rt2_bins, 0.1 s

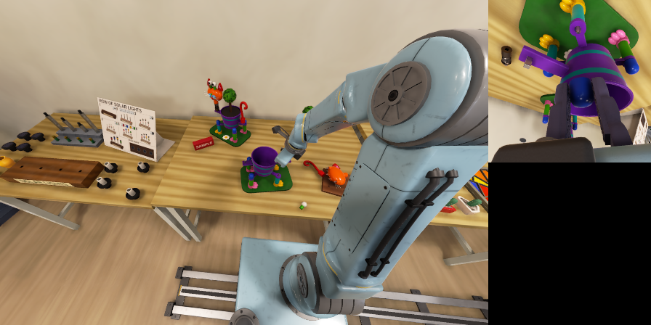R 455 72 197, 21 16 -96, -82 56 -8, 22. Base. Camera 16 192 694, 63 6 -78, 10 -100 0

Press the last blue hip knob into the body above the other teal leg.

0 127 127 119 134 129 115 212 128 128 128
